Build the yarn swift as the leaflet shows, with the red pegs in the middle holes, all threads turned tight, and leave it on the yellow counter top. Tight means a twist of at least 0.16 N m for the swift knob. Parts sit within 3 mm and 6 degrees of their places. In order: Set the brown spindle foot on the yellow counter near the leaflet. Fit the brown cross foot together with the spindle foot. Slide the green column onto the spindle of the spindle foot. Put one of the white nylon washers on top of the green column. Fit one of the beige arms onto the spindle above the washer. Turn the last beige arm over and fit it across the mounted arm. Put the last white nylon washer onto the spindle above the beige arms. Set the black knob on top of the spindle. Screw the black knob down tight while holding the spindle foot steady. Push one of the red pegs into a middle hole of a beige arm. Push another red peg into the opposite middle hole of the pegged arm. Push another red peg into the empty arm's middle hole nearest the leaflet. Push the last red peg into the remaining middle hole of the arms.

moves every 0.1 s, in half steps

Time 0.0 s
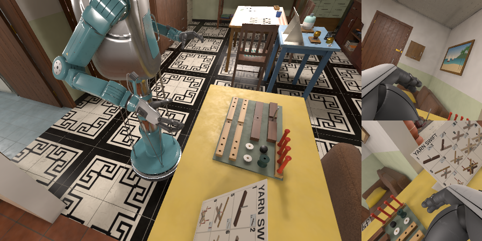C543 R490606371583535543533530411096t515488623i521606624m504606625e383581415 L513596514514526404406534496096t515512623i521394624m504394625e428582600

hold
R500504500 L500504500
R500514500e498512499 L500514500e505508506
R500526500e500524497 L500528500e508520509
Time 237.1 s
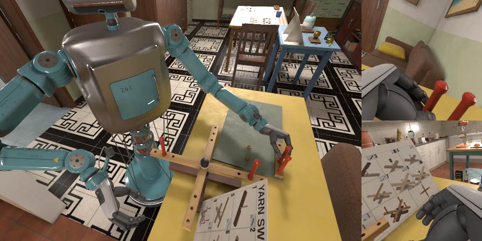C543 R464635298577564506508500400039t515520624i521574625m504574625e355587323 L598652353499540408400500501010t515467625i521442627m504441626e532628456

L500498500t501492497i500505497m500502498
L500492500t501486495i500508496m500504497
L500484500t502482494i499510496m501505498
L500474500
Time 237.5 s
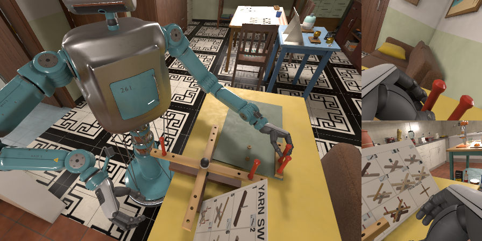C543 R464635298577564506508500400039t515520624i521574625m504574625e355587323 L598650353499540409400500501008t516465624i521443625m504441625e532628456

L500468500
L500464500t501485495i500511496
L498460499
L495446496500502500500e519484512
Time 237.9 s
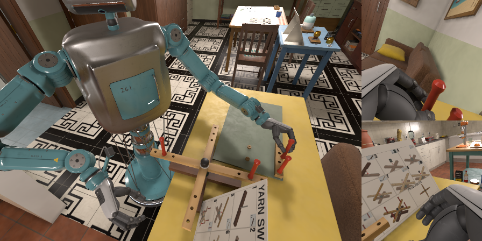C543 R464635298577564506508500400039t515520624i521574625m504574625e355587323 L598642353499540409400500501008t516465624i522443625m505441625e533627457

L490430493
L484412491500502500500
L478400489502504501500
L477392488
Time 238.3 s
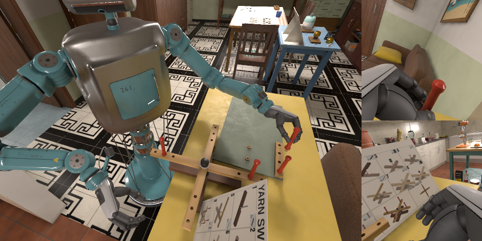C543 R464635298577564506508500400039t515520624i521574625m504574625e355587323 L594622351497541409400499503008t516465624i522443625m505441625e537623458

L477394488500504500500e530470490
L477394488500504500500e531466486
L474394485500504500500e530466477
L466398479500506500500e525468466
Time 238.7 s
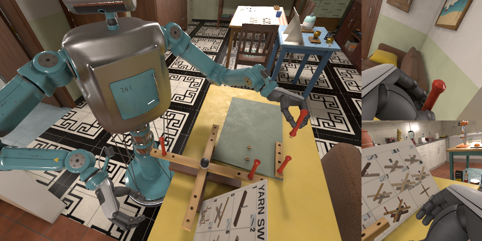C543 R464635298577564506508500400039t515520624i521574625m504574625e355587323 L589600348495541409400499505008t515465624i522443625m505441625e543616455

L453408472501508498500e520470460
L435428464501510498500e509478454
L418452456500512500500e499490452
L410474450500512500500e488500449
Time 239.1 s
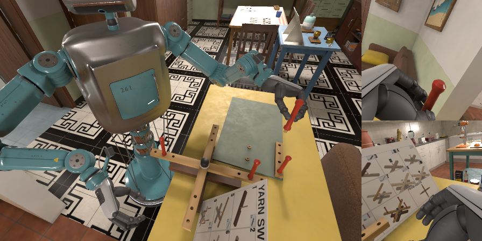C543 R464635298577564506508500400039t515520624i521574625m504574625e355587323 L574586340488542410401500513008t515465624i522443625m505441625e546612445

L407490448501512498500e483504450
L405498446503514500500
L404498448502514501500
L405500446500514500500
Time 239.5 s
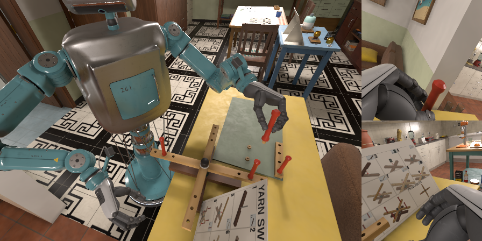C543 R464635298577564506508500400039t515520624i521574625m504574625e355587323 L553586329480543412402500522008t515465624i522443625m505441625e541613434

L405500446500514500500
L404500448503514500500e472498447
L404500448503512500500e470494447
L405506446501512498500e466498449
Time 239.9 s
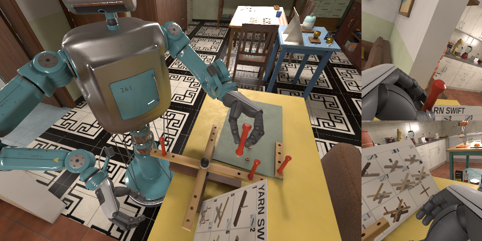C543 R464635298577564506508500400039t515520624i521574625m504574625e355587323 L532586318472544415405500531008t515465624i522443625m505441625e534613423

L407516448500514500500e473494460
L413536452502512501500e484494475
L426556459500510500500e492494487
L441580468500508500500e487514500
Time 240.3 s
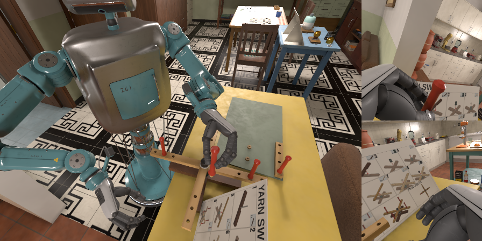C543 R464635298577564506508500400039t515520624i521574625m504574625e355587323 L514595309466545417408500539008t516465624i522443625m505441625e530612416

L455596476500508500500e477530510
L464602481t502485495m500506498e469538514
L469604484502504501500e466538515
L471604486503504500500e466536512
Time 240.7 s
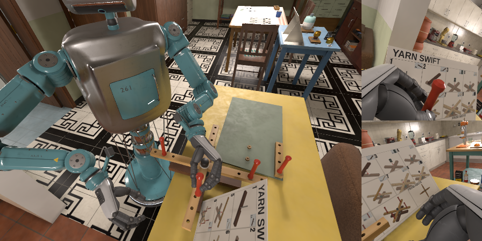C543 R464635298577564506508500400039t515520624i521574625m504574625e355587323 L507617305462545419409499542008t516465624i522443625m505441625e524619419

L474598485501504498500e467532510
L483578490e474524508
L492552497e484516508
L497526500
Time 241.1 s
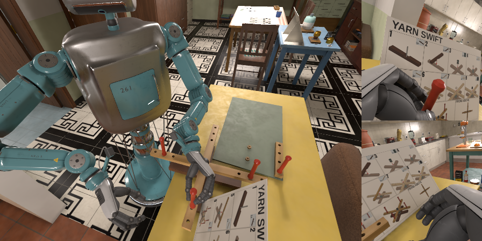C543 R464635298577564506508500400039t515520624i521574625m504574625e355587323 L503631303461546420410500543008t516465624i522443625m505441625e519624421

hold
L500500500
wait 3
L498504499501500498500
L497508500502500497500
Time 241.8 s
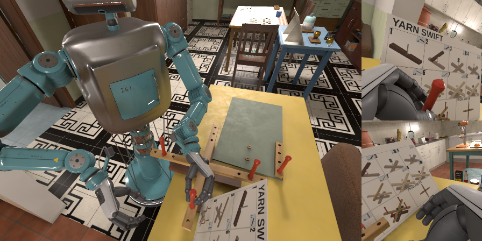C543 R464635298577564506508500400039t515520624i521574625m504574625e355587323 L503632303462547420410500543008t516465624i522443625m505441625e518625421

L497506500
hold
hold
L499504502
L497506500
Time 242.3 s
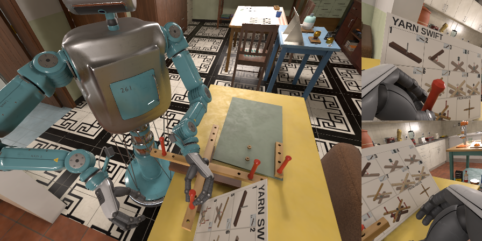C543 R464635298577564506508500400039t515520624i521574625m504574625e355587323 L503633303462547420410501543008t516465624i522443625m505441625e518625421

L497508500501500498500
L498508499504500498500
L498510496507500498500
L499512494507500498500
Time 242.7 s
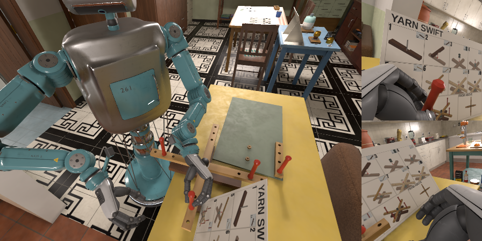C543 R464635298577564506508500400039t515520624i521574625m504574625e355587323 L502635303463550422410501543008t516465624i522443625m505441625e517625420

L499512494507500498500
L498512496507500498500
hold
hold
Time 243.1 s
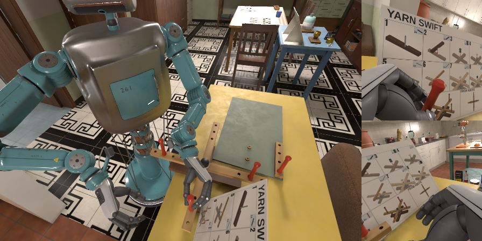C543 R464635298577564506508500400039t515520624i521574625m504574625e355587323 L502637302463553424410500543008t516465624i522443625m505441625e517624419

hold
L501504498503500500500
L502506497
L502508497503500500500
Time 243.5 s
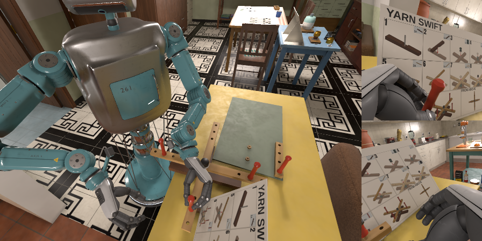C543 R464635298577564506508500400039t515520624i521574625m504574625e355587323 L502638302464554424410500543008t517465624i522443625m505442625e517624418

L501510498
hold
hold
hold
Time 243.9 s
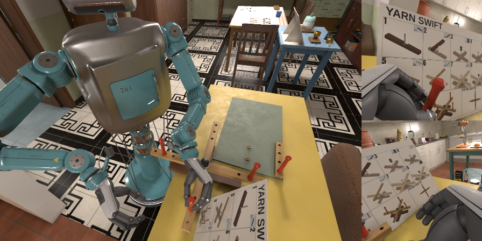C543 R464635298577564506508500400039t515520624i521574625m504574625e355587323 L502638302464555425410500543008t517465624i522443625m505442625e517624418

L500500503499500502500t500491497i499505498m500503498
L501496506493500502500t500499500i500501500m500501500
L504490508490500503500t500501500i500499500m500499500
L504482508489500504500t500502500i500499500m500498500
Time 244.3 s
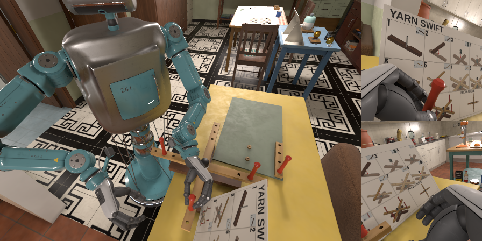C543 R464635298577564506508500400039t515520624i521574625m504574625e355587323 L503637303463551422410501544011t517467625i522441626m505441626e517625420

L502466504492500504500t500502500i500498500m500498500e511496506
L500452503t500502500i500497500m500497500e515486496
L500436500t500507500i500492500m500492500e517480488
L498428499t499512500i500487500m500487500e515478484
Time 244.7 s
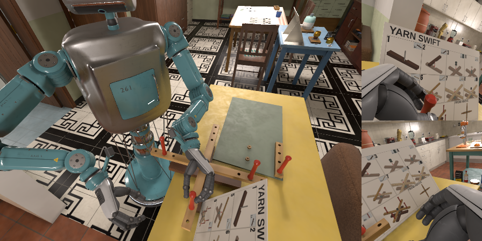C543 R464635298577564506508500400039t515520624i521574625m504574625e355587323 L503626303462548421410501543021t517472625i522436626m504435625e519623420

L492430501e510480480
L482440504e503484482
L474464505t499503500i499497500e494494488
L471488506e489502494
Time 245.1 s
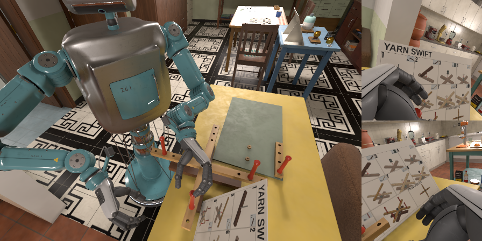C543 R464635298577564506508500400039t515520624i521574625m504574625e355587323 L499615304462548421410500544039t516480625i521427626m504426626e520620416

L481500506
L493502502
hold
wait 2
L498502503
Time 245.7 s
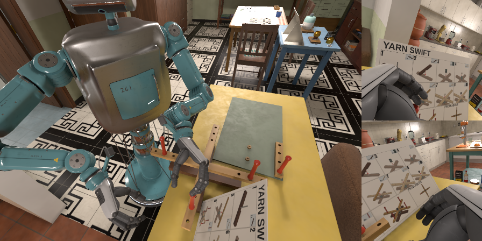C543 R464635298577564506508500400039t515520624i521574625m504574625e355587323 L497615305462548421410501544039t515481625i521426626m504426626e519620416

L498502506
L498506503
L498510499
L497516490
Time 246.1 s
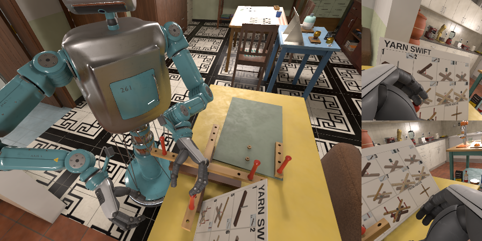C543 R464635298577564506508500400039t515520624i521574625m504574625e355587323 L497617305462548421410500544039t515481625i521426626m505426626e519621417

L494520485
L493518490
L495512496
L497512500m499500500
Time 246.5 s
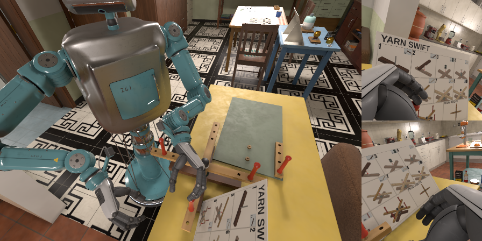C543 R464635298577564506508500400039t515520624i521574625m504574625e355587323 L495620303462548421410501544039t515481625i521426626m505426625e517622416

L497516500
L499520502
L502522501
L503526502502498501500m498499500
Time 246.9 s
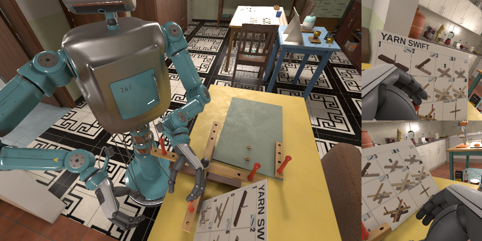C543 R464635298577564506508500400039t515520624i521574625m504574625e355587323 L495621303462547420410502544039t515481625i521426626m505427625e516623417

L503528502
L503526502
L504518501m497499501
L504506501
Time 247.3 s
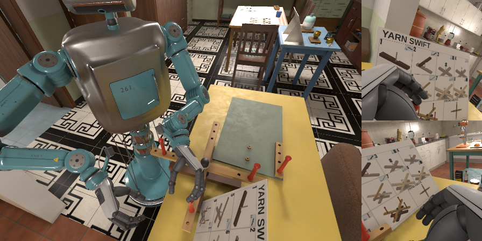C543 R464635298577564506508500400039t515520624i521574625m504574625e355587323 L495623303462547420410502544039t515481625i521426626m505426625e515624418

L503494500e509492494
L505488504
L506482509
L504478511
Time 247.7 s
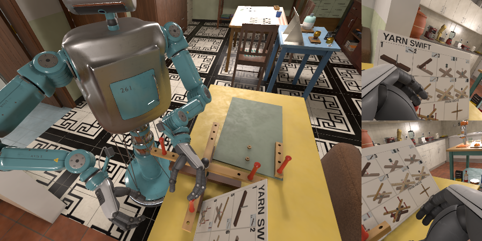C543 R464635298577564506508500400039t515520624i521574625m504574625e355587323 L495620304462548420410501543040t515481625i521426626m503426625e517622417

L503476510
L501482506m501500500
Lm502500500
hold
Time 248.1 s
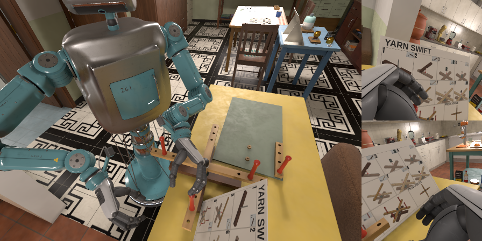C543 R464635298577564506508500400039t515520624i521574625m504574625e355587323 L496617306462548421410501543040t515481625i521426626m503426626e518622417

L500500500
hold
hold
hold
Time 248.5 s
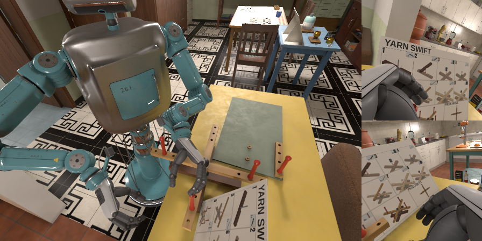C543 R464635298577564506508500400039t515520624i521574625m504574625e355587323 L496617306462548421410501543040t515481625i521426626m504426626e518622417

L503504502
L504508505
L502510504
L500512497
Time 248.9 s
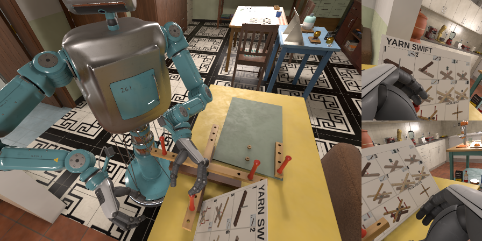C543 R464635298577564506508500400039t515520624i521574625m504574625e355587323 L496619306462548420410501543040t515481625i521426626m504426626e518622418

L497518490
L495522486
L497518488
L499512492
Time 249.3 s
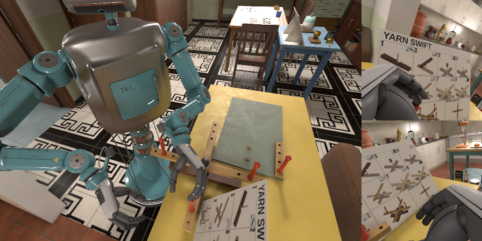C543 R464635298577564506508500400039t515520624i521574625m504574625e355587323 L496622304462548420410501543040t515481625i521426626m505426625e516623417

L501512496
L501516498500500500500m499500500
L503520500
L502522501m498500500
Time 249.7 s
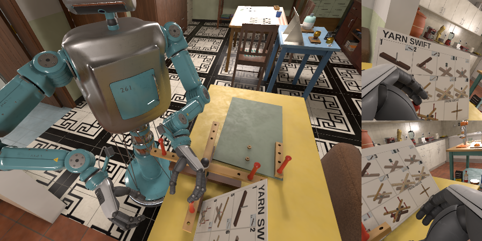C543 R464635298577564506508500400039t515520624i521574625m504574625e355587323 L495623303462546420410502544039t515481625i521426626m505427625e516623418

L502522501
L504518501
L503502500e508494496
L503490500m497499501
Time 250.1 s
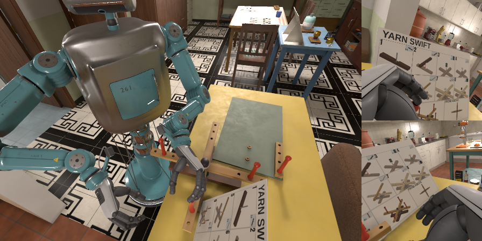C543 R464635299577564506508500400039t515520624i521574625m504574625e355587323 L495623303463547420410502543039t515481625i521426626m505427625e516623418

L505486504
L504482508
L504476511
L503474510
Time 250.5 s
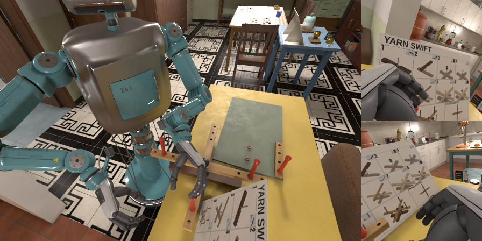C543 R464635298577564506508500400039t515520624i521574625m504574625e355587323 L496619305463547420410501543040t515481625i521426626m502426626e518622417

L502484507m501500500
L500494503
hold
Lm501500500
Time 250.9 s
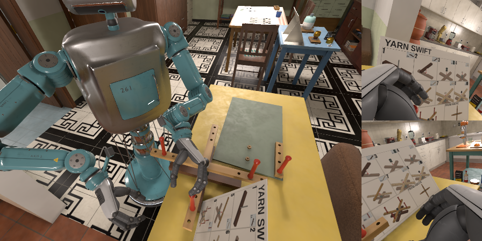C543 R464635298577564506508500400039t515520624i521574625m504574625e355587323 L496617305462547420410501543040t515481625i521426626m503426626e518622417

hold
hold
L506482502
L517464508
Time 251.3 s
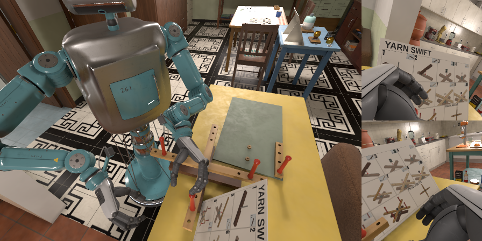C543 R464635298577564506508500400039t515520624i521574625m504574625e355587323 L497615306462547420410501543040t515481625i521426626m504426626e519622417

L546458522500498500500e538482513
L576462535499494502500e552484531
L594472545497492500500e555490546
L597484548497492500500e554494555
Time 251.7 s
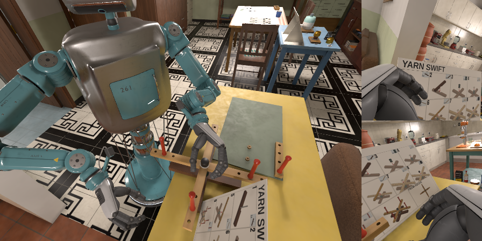C543 R464635298577564506508500400039t515520624i521574625m504574625e355587323 L513608313466546418408501539040t515481625i521426626m504426626e528619423

L598492546499492502500e550494560
L600496547499492502500e546492562
L600500547497492500500e544490565
L600500547497494500500
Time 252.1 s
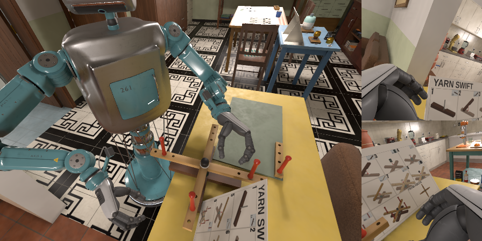C543 R464635298577564506508500400039t515520624i521574625m504574625e355587323 L535607323470545416406501534040t515481625i521426626m504426626e538617436

L600502547499492502500
L600502547499492502500
L598500549497492500500e532478561
L598500549497492500500e531474558
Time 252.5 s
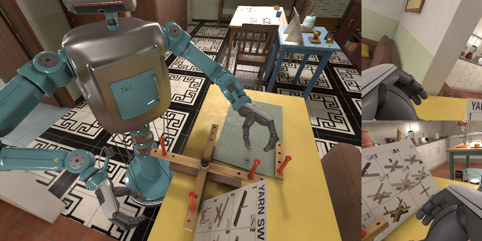C543 R464635298577564506508500400039t515520624i521574625m504574625e355587323 L556607333474543414404501529040t515481625i521426626m504426626e545613449

L600502547499492502500e525472554
L598506546499492502500e520474550
L595520546497492500500e514480545
L590540543498492499500
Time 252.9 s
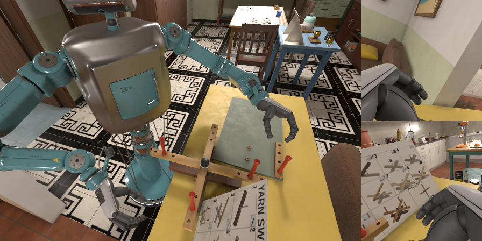C543 R464635298577564506508500400039t515520624i521574625m504574625e355587323 L577610343479542412403500524040t515481625i521426626m504426626e550608460

L578560536500494500500
L562580531499496502500
L546596522499496502500
L537604518500496500500
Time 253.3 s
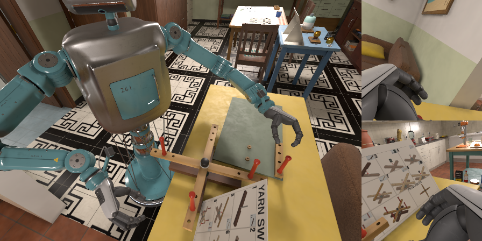C543 R464635298577564506508500400039t515520624i521574625m504574625e355587323 L590627349481541411402500521040t515481625i521426626m504426626e549609464

L529604514500496500500
L529598514
L522578511500498500500
L515550506
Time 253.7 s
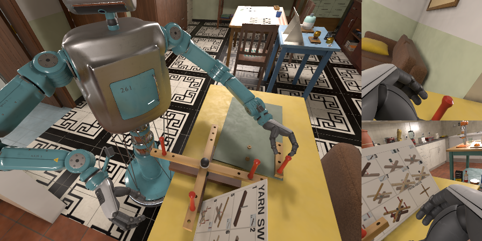C543 R464635298576564506508500400039t515520624i521574625m504574625e355587323 L595646351482541410402500519040t515481625i521426626m504426626e545614462

L508526503500498500500
hold
hold
hold
hold
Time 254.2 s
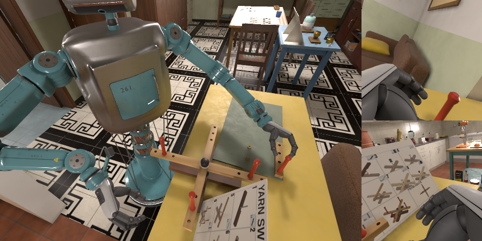C543 R464635298577564506508500400039t515520624i521574625m504574625e355587323 L596648352483541410402500519040t515481625i521426626m504426626e545615461

L497506488t500494500i500506500m500506500
L495512476
L494516465t500494500m500506500
L492516461t500496499i500503499m500502499
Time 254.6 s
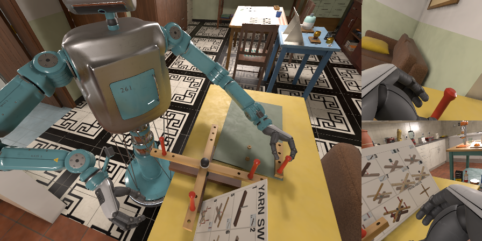C543 R464635298577564506508500400039t515520624i521574625m504574625e355587323 L595650347483541410402500519029t515475625i521432626m504431626e544616456

L492514467t500492498i500505499m500503499
L494510475t500499500i500501500m500501500
L498506486
Lt500503501
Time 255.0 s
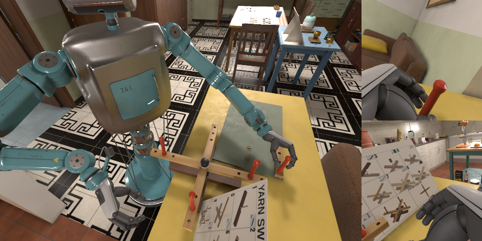C543 R464635298577564506508500400039t515520624i521574625m504574625e355587323 L593652342483541410402500519023t515472624i521434625m504433625e542617450

Li500499500m500499500
Lt500501500
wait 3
Le491510498
Le484516495
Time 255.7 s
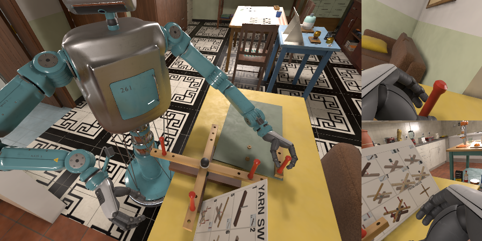C543 R464635298577564506508500400039t515520624i521574625m504574625e355587323 L594652342483541410402500518026t515474624i521433625m504432625e542618450

Le482518494
Le480518493
Le476520489
Le472522484
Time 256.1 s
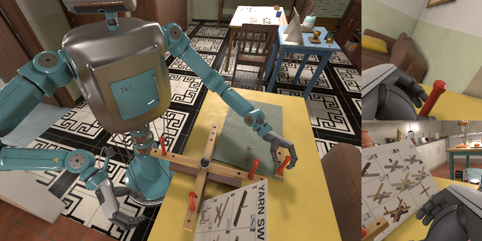C543 R464635298577564506508500400039t515520624i521574625m504574625e355587323 L594652342483541410402500519026t515474624i521433625m504432625e537622448

Le474520485
hold
hold
hold
Lt500499500m500501500
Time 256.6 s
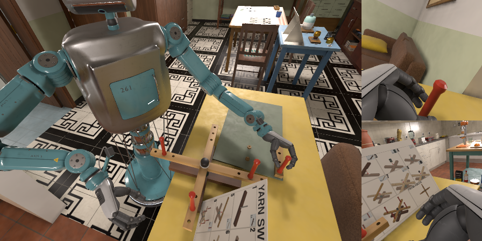C543 R464635298577564506508500400039t515520624i521574625m504574625e355587323 L594652342483541410402500519026t515474624i521433625m504432625e534624446

L500500500497500500500t500495500i500504500m500505500
L500500503494500501500
L502500504t500495500i500505500m500505500
Lt500495500i500505500m500505500
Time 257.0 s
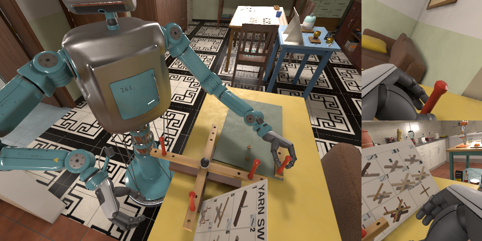C543 R464635298577564506508500400039t515520624i521574625m504574625e355587323 L594652342483538409402500518017t515469624i521437625m504437625e535624447

L500500500502500501500t500496500i500505500m500505500
Lt500496500i500505500m500505500
L500500500503500500500t500501500i500505500m500501500
L500498500t500495498i500502499m500501499
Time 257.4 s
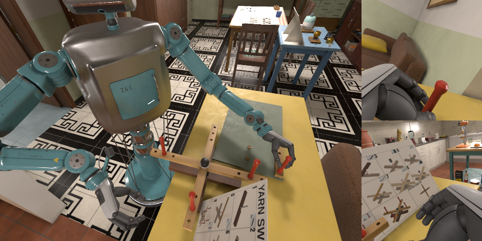C543 R464635298577564506508500400039t515520624i521574625m504574625e355587323 L594652342483540410402500518011t515467625i521442626m504441626e534624447

L498492499t501488496i500505498m500503498
L498484499t502482494i500507496m500505497
L500476500i500509497
L502470501t501485495m500506498
